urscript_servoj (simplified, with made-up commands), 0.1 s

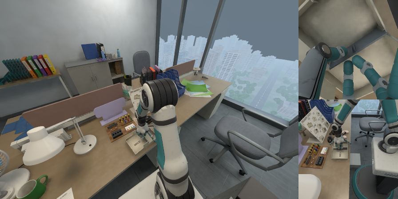R joints 10 23 124 -2 36 -107, 465 -75 796, -6 -1 -100, -16 99 0, 14, tips 0 -15 146, 107 -35 134, 9 12 147, -9 12 147, -108 -35 133. Torso joints 589. Base. Camera 17 141 1550, 68 -42 -60, -52 -85 0
servoj([0.1721, 0.3962, 2.1718, -0.0359, 0.6259, -1.8691])
rq_move(233)
set_thumb([0.000, -0.015, 0.146])
set_index([0.107, -0.035, 0.134])
set_middle([0.009, 0.012, 0.147])
set_ring([-0.009, 0.012, 0.147])
set_little([-0.108, -0.035, 0.133])
set_torso([0.589])
set_base([0.000, 0.000, 0.0000])

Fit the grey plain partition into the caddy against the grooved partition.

servoj([0.1579, 0.3320, 2.1508, -0.0292, 0.7132, -1.8271])
rq_move(232)
set_thumb([0.000, -0.016, 0.146])
set_index([0.113, -0.036, 0.129])
set_middle([0.009, 0.012, 0.146])
set_little([-0.113, -0.036, 0.130])
